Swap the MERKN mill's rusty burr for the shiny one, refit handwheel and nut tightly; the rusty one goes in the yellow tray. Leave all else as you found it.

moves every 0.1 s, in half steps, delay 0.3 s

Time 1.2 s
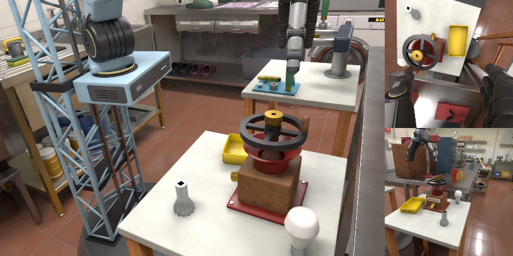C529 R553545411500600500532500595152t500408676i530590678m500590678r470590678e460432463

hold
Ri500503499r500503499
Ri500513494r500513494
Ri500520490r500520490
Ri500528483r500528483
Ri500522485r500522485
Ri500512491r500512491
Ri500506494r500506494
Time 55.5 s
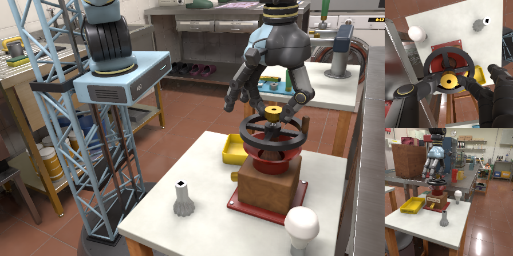C529 R537569387500600500429500570029t500473675i530595677m500525678r470594677e453439439

R507468504500502500500
R518462512500506500500
R544466527500516500500
R566478541500526500500
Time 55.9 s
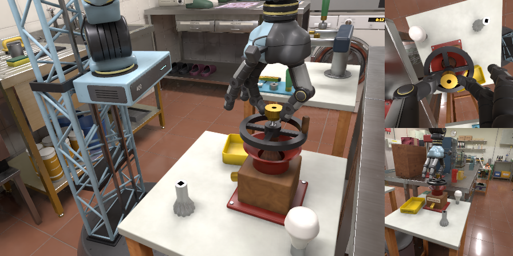C529 R537566387500600500429500570029t500473675i530595677m500525678r470594677e452438441

R580498550500534500500
R581512551500536500500
R576530548500538500500
R571548545500538500500
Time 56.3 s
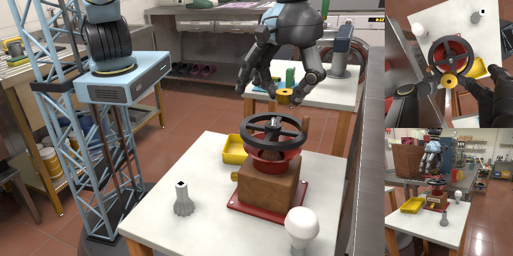C529 R547561393500600500439500579029t500473675i530595677m500525678r470594677e459439443

R561564538499538497500
R550576533499538497500
R538582525500538500500
R533588519500538500500
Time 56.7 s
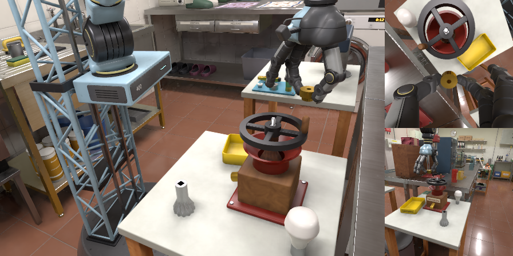C529 R563568403499600500464499593029t500473675i530595677m500525678r470594677e471444442

R526594515499538497500
R518594512499536497500
R512596508500536500500
R508596506500536500500
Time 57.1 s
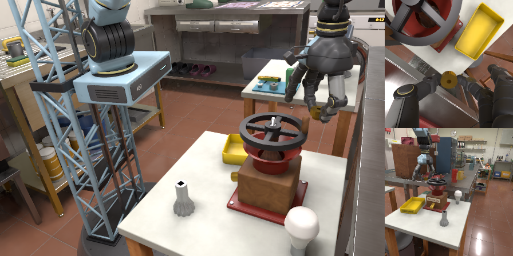C529 R571586408499600500491500600029t500473675i530595677m500525678r470594677e484451440

R505594503498530499500
R502586504498522499500
R501566503
R500540500
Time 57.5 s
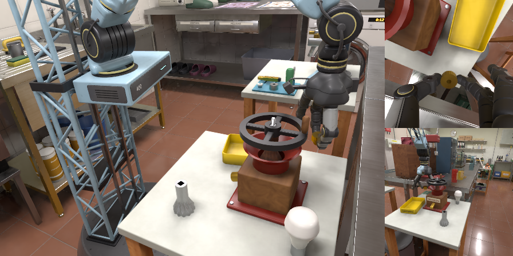C529 R574607409499600500517500598029t500473675i530595677m500525678r470594677e495460438

R498516499501500498500
hold
hold
hold
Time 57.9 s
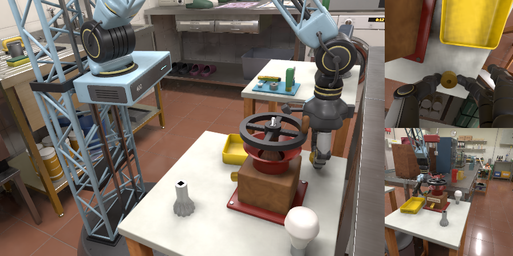C529 R574619410499600500524500597029t500473675i530595677m500525678r470594677e500465436

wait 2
R500502500
R500506500
R500510500
R500510500
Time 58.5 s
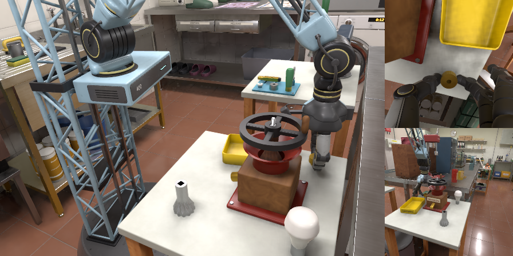C529 R574620410500600501524499597029t500473675i530595677m500525678r470594677e499465436

R500510500
R500510500
R500510500
R500510500
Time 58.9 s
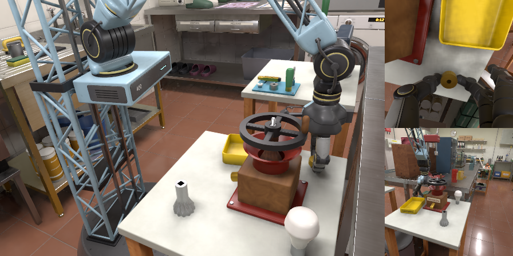C529 R574622410500600501524499597029t500473675i530595677m500525678r470594677e500467435

R500510500
R500498500
hold
hold
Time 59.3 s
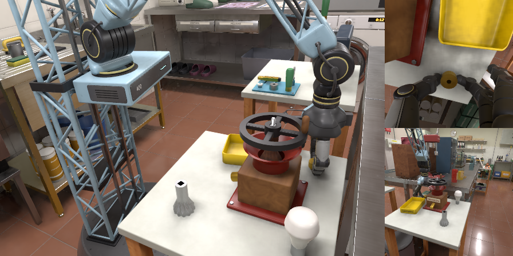C529 R574624410500600500524500597029t500473675i530595677m500525677r470594677e501468435

hold
hold
hold
R500500500t500510498m500485496
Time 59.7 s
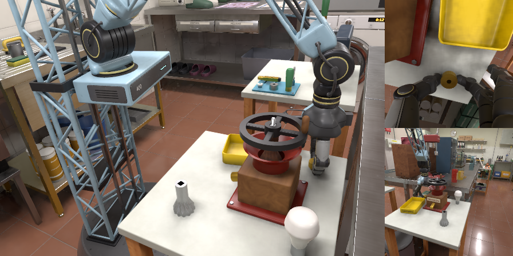C529 R574623410500600501524499597029t500473675i530595677m500525677r470594677e501468435

Rt500504499m500494498
R499498502t500500499m500501500
Rt500499500
hold
Rt500499500m500500499
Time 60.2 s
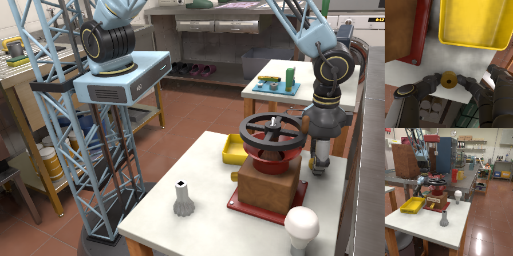C529 R574623410500600501524499597031t500473676i530595677m500526678r470594677e501468435

Rt500498500m500502500
Rt500493500i500507497m500506500r500507497
Rt500493500i500517491m500507500r500517491
Ri500523486m500505500r500523486
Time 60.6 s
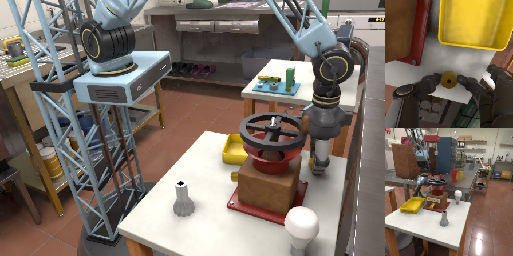C529 R574623410500600501524499597034t500471676i530595677m500528677r470594677e501467435

Ri500519487r500520487
Rr500512491
Ri500508493r500508493
hold
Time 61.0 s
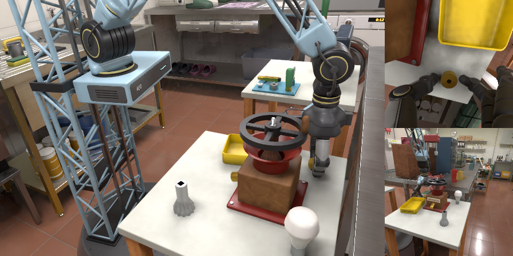C529 R574623410500600501524499597046t500464676i530616665m500534678r470616664e501467435

Ri500504496
Rr500505496
hold
R500490500r500505496
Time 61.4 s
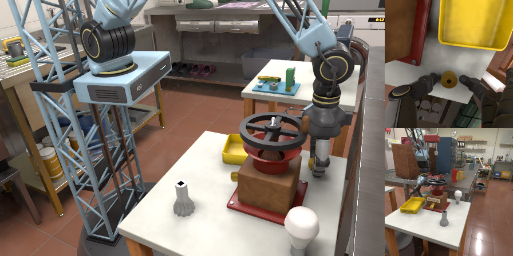C529 R574623410500600501524499597047t500464676i530623658m500534678r470620661e501467435

R500476500r500502498
R498448499498498499500
R498422499500496500500
R497400498500490500500r500502498
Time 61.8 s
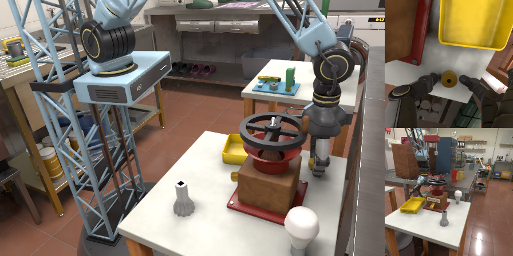C529 R574621410500600501524499597047t500464676i530624657m500534678r470624657e500466435

R493390496499484502500r500503497
R488388492499480502500
R482388491502480501500
R475390483502480501500
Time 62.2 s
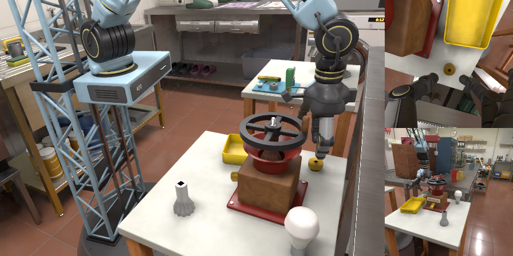C529 R573602409500600500518500598047t500464676i530624657m500534678r470622659e491456439

R468392479500480500500
R457400474500478500500
R445410466502478501500
R430426456501480503500
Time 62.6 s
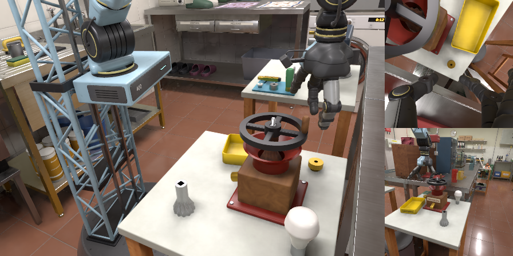C529 R569579406501600500503500600047t500464676i530624657m500534678r470622659e478446443

R420442450501480503500
R414466445502480501500
R410488441500480500500
R422518448499484502500
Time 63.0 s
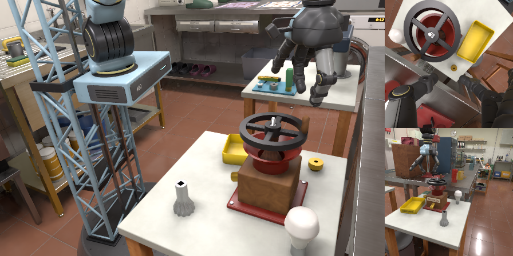C529 R555563398500600500487500599047t500464676i530624657m500534678r470622659e464439447

R440540463499488502500
R467560478502492501500
R486566488500496500500
R497556498
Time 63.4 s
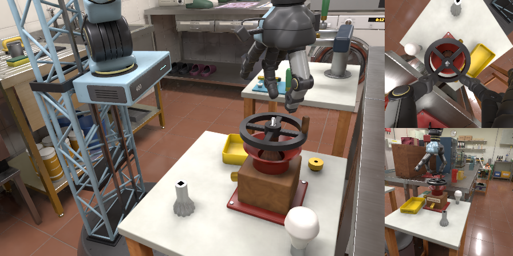C529 R539565388500600500475500597047t500464676i530624657m500534678r470622659e456437445

R501538503
R499520502
hold
hold
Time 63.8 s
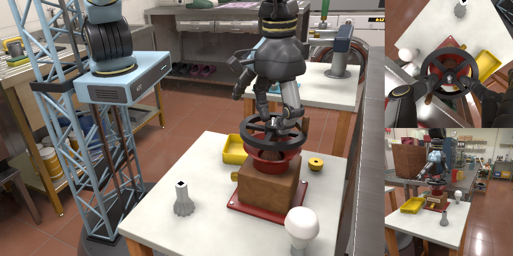C529 R537576386500600500473500596047t500464676i530624657m500534678r470622659e458440440

hold
hold
R502502501t500501500r500503498
Rt500504500m500496500
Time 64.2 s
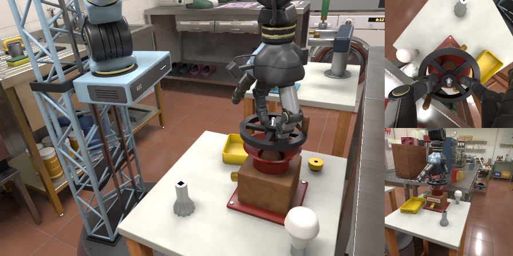C529 R537577386500600500473500596047t500464676i530624657m500534678r470622659e458441440

Rt500508500m500493500
Rt500510500m500490500
Rt500504500m500497500
Rt500506499i500498502m500490498r500498502
Rt500514495i500496504m500477492r500494506
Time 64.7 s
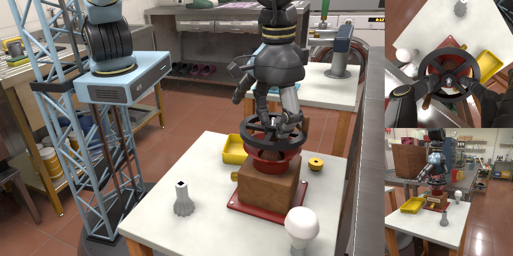C529 R537577387500600500473500596038t500468676i530624657m500530678r470624657e459441440

R500498500t500524491i500493506m500464484r500493506
R500488500t500524490i500492506m500465483r500492506
R500474500t500526490i500492506m500463483r500492506
R499460502i500492506r500492506
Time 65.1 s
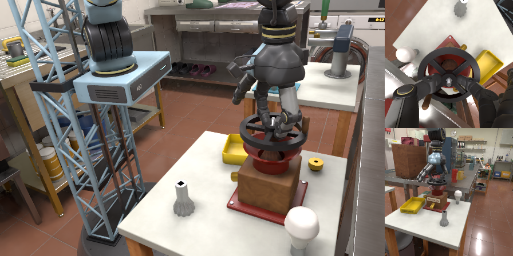C529 R537577387500600500473500596029t500472675i530622659m500525677r470621660e459441440

R499452502i500492505r500492505
R492446504i500492505r500492505
R482444510i500492505r500492505
R454456522500504500500i500492505r500492505
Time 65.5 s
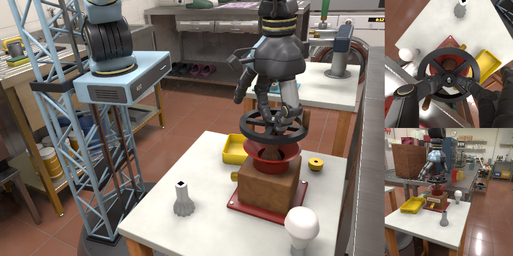C529 R537571387500600500473500596028t500474675i530612666m500525677r470612667e456438443

R427472538500506500500i500492505r500492504
R408490549502508501500i500492504r500495502
R401504552502510501500r500497501
R402526550502510501500i500496502r500496502
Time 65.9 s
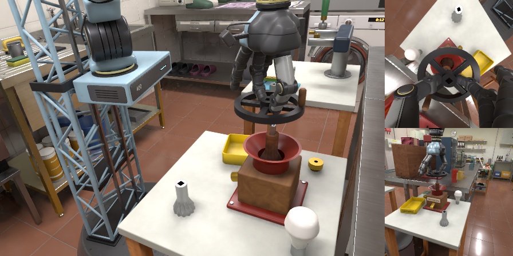C529 R531562390501600500475501597028t500474675i530603672m500525677r470602673e449432453

R405544550502510501500
R414562544502510501500
R425578537499510502500
R440592530499510502500
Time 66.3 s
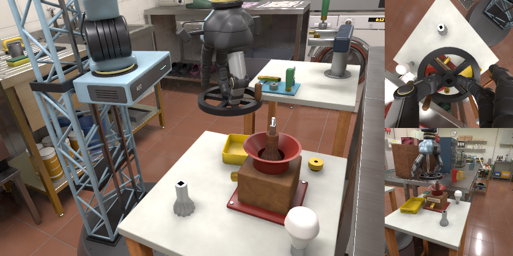C529 R510564401501600500481500598028t500474675i530596676m500525677r470596676e441427466

R452600526502510501500
R463606519502510501500
R471610515500510500500
R481612511500510500500
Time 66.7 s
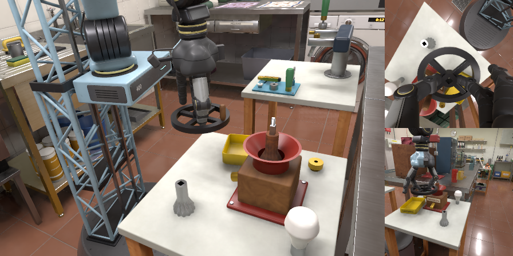C529 R496582408500600499488501599028t500474675i530595676m500525677r470595677e441428463

R487610508500510500500
R492602504
R496586502500504500500
R497560501
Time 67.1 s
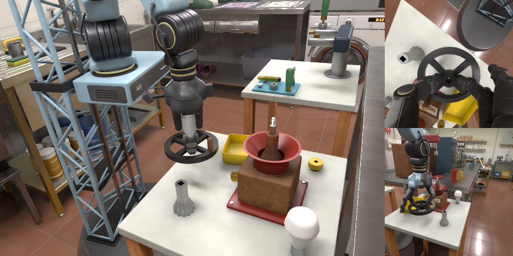C529 R490605411500600500496500600028t500474675i530595676m500525677r470594677e450436445

R500536500497502501500
R500520500
R502512501
hold
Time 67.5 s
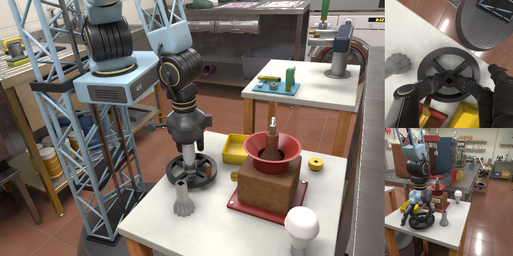C529 R489622411500600501499499600028t500474675i530595676m500525677r470594677e460443435

hold
Rt500518493i500499500m500471488
Rt500506498i500499500m500489497
Rt500499500i500501500m500500501
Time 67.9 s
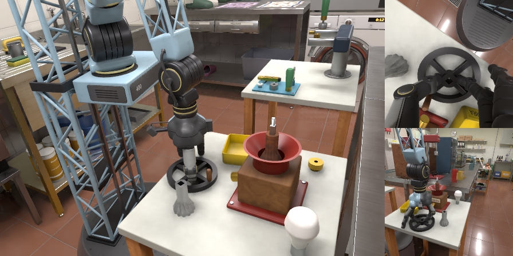C529 R489623412500600500499500600028t500474675i530595676m500525677r470594677e461444435

R500504500500500500500i500501500m500501500
Rt500499500
R500500500
R500490500t500497500m500502500
R500474500t500496500m500503500
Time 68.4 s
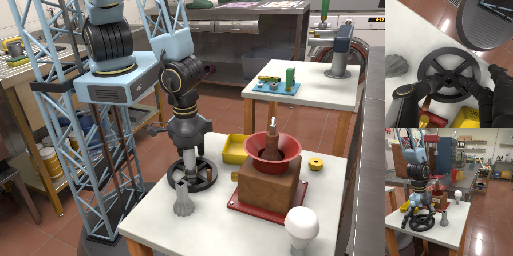C529 R489624412500600500499500600032t500472675i530596676m500527677r470594677e461444435

R500448500m500503500
R500424500i500508496r500509496
R504406498i500516491r500517491
R511398495i500517490r500517490
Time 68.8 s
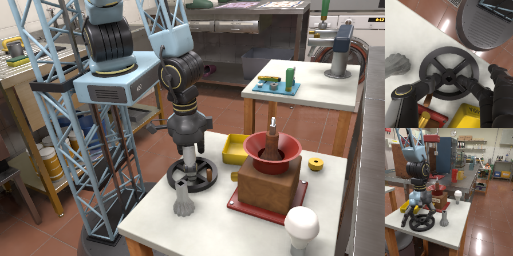C529 R489618411500600500499500600038t500469675i530596676m500530678r470594677e457441438

R521396490t500499500i500515490r500514490
R529396485i500513490r500512491
R540402479t500499501i500511491r500512491
R551410474i500508493r500509493
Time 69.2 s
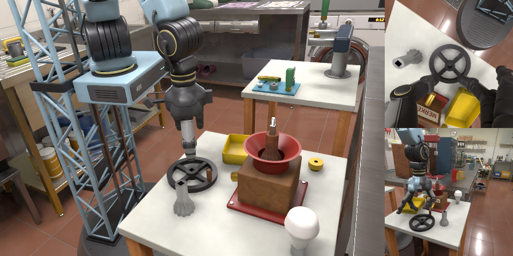C529 R492598410500600499499501600040t500468675i530613667m500530678r470612667e445431454

R565422466m500501500
R577436460r500502498
R586452454i500501499
R591466452
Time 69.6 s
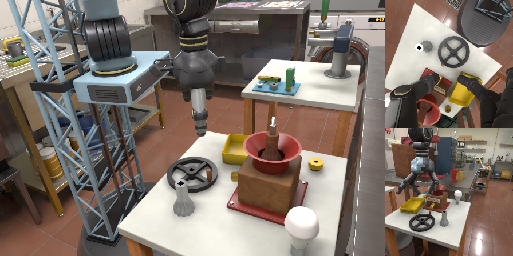C529 R501579405500600499499501600041t500466676i530623658m500531678r470624658e442428463

R595480450
R595490450
R589502453
R577510460
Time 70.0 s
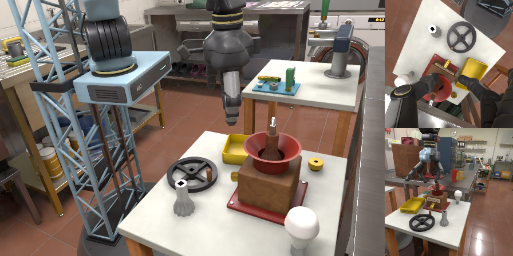C529 R520571396500600500499500600042t500466676i530624657m500531678r470625657e448432454

R551518474
R528528487
R509540497
R503548499
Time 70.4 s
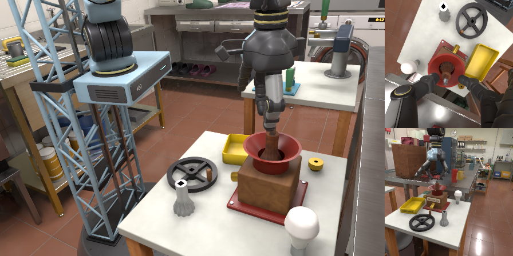C529 R536572387499600500499500600042t500466676i530624657m500531678r470625657e458438443

R500544500
R500532500
R500516500
hold
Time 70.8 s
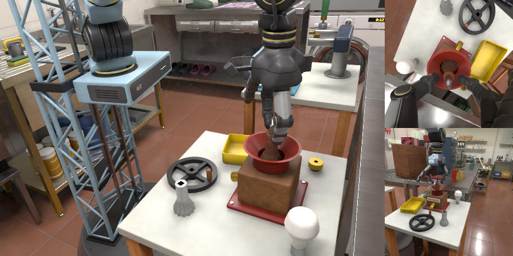C529 R537581387500600500499500600042t500466676i530624657m500531678r470625657e461442439

hold
hold
hold
Rt500502500m500499501
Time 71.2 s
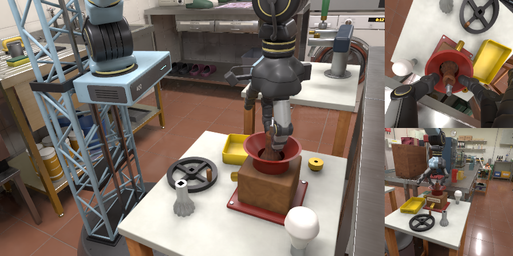C529 R537583387500600500499500600042t500466676i530624657m500531678r470625657e462442438

R499502502t500506500m500496501
Rt500509500m500492500
Rt500511500m500490500
Rt500506500m500494500
Rt500502500m500495500
Rt500504499i500500501m500494498r500499501
